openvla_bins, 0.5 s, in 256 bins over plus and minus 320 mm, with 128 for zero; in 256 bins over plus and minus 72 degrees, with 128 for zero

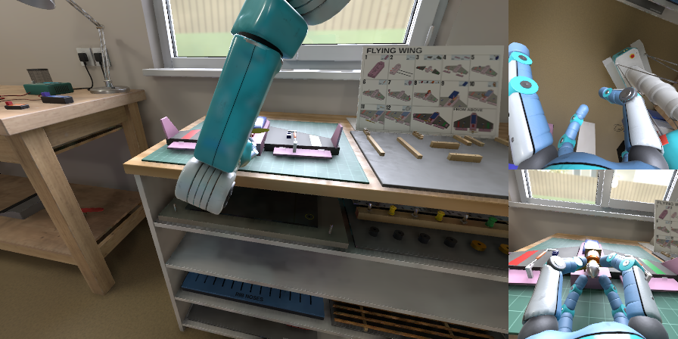R -30 -80 496, 18 -48 86, 76 62 19, 30, tips 0 -22 123, 22 0 123, 0 21 123, -21 0 123. L -392 22 36, 0 89 46, 65 -35 67, 26, tips 0 20 123, 96 0 108, 0 -19 123, -93 0 111. Base. Head -36 28. Camera 232, 0 -89 -46

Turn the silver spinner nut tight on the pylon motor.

128 128 128 108 180 36 56 128 129 128 127 128 128 128 127 128 129 128 128 128 128 128 128 128 128 52 128 128 128 128 128 128 128 128 128 128 128 128 128 128 128 128 128
